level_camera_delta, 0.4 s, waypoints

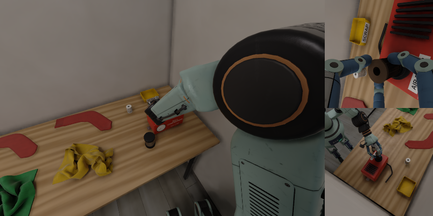R -28 502 492, -5 67 74, 5 74 -67, 33, tips 0 -21 145, 22 12 146, -23 14 146. Camera 657, 0 72 70, 100 0 0

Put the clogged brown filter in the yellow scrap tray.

R500465501501500500482t500509497i483492492m518490492
